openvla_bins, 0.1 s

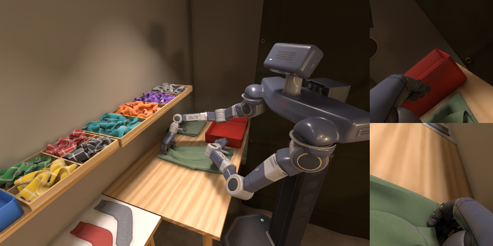R -105 198 1322, 9 88 48, -75 37 -54, 57, tips 15 12 124, 21 83 126, 4 84 126, -12 84 122, -27 87 109. L 269 185 1265, 29 56 78, -39 81 -43, 96, tips 16 15 122, 21 -106 124, 4 -106 125, -13 -107 122, -28 -103 103. Base. Camera 801, -6 -89 -46

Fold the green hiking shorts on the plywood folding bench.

128 127 129 131 130 126 161 128 128 128 128 128 128 128 128 128 128 128 128 128 128 128 128 127 128 135 131 125 255 128 127 128 128 128 128 128 128 128 128 128 128 128 128 128 128 128 128
